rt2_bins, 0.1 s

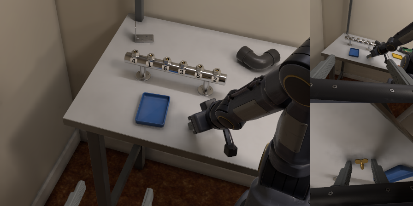R 287 -357 16, 38 -42 -82, 74 67 0, 40. L 360 47 255, 9 -98 -18, -99 -12 13, 110. Camera 185 394 894, 20 -65 -73, -95 -31 2

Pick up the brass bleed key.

0 128 128 128 128 128 128 254 128 128 128 128 128 128 0
